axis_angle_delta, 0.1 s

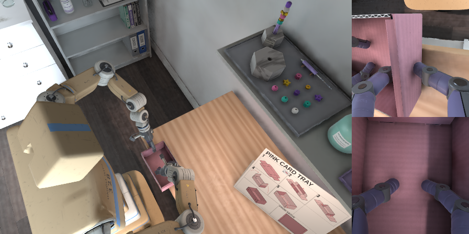R 347 2 779, -2 47 -88, 100 5 0, 29, tips 0 -23 146, 0 23 147. L 337 111 798, 2 -45 -89, -5 89 -45, 8, tips 0 11 144, 0 -13 146. Base. Camera 191 -345 2058, 25 40 -88, 88 -48 3

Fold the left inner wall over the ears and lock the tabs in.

right position: 0.0 -0.2 -0.8; rotation: -0.95 -0.26 -0.15 0.7; gripper: 4.5; thumb: 0.0 -0.2 0.1; index: 0.0 1.4 0.3
left position: 0.0 0.0 0.4; rotation: -0.96 -0.28 -0.07 0.5; gripper: 0.0; thumb: 0.0 -1.8 -0.9; index: 0.0 3.0 -2.0
base: 0.0 0.0 0.0
